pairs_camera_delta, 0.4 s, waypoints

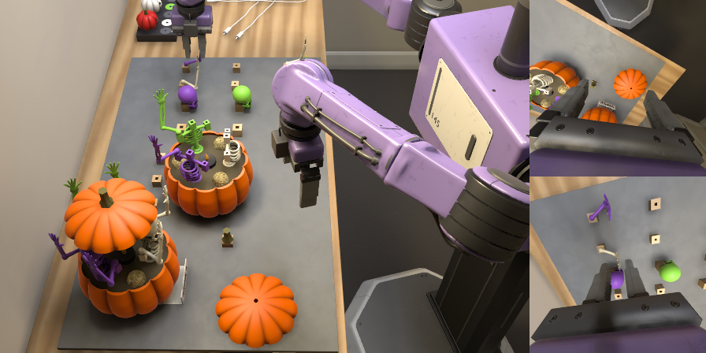R -175 -317 1531, -1 64 77, 100 2 -1, 26. L 60 2 1057, 2 65 76, 25 74 -63, 94. Base. Camera 1100, -2 -65 -76

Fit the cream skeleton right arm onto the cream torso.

R: position x=+1 y=+37 z=+44 | L: position x=+0 y=+0 z=+0 | base forward=+0 left=+0 turn_left=+0.0
